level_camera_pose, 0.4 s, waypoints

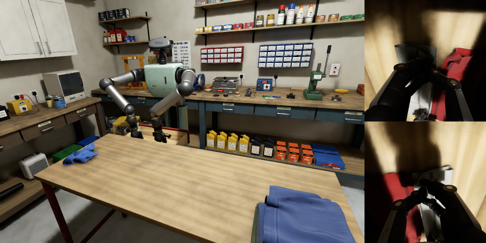R -394 728 1371, 7 99 15, 40 -17 90, 0, tips 0 -5 145, 23 -2 144, 0 11 148, -23 -4 144. L -199 726 1292, 5 99 15, -41 16 -90, 0, tips 0 7 144, 23 3 143, 0 -10 147, -23 5 143. Base. Camera 1463, -2 37 93, 100 5 0
R402682593507599515540483590000t500500500i500500500m500500500r500500500 L450682573505599515459516410000t500500500i500500500m500500500r500500500 B500500500

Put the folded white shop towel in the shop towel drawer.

R401683592505599510541489590000t500512494i500501500m500488495r500501500 L450682572504599510458511410000t500491496i500499501m500510497r500499501
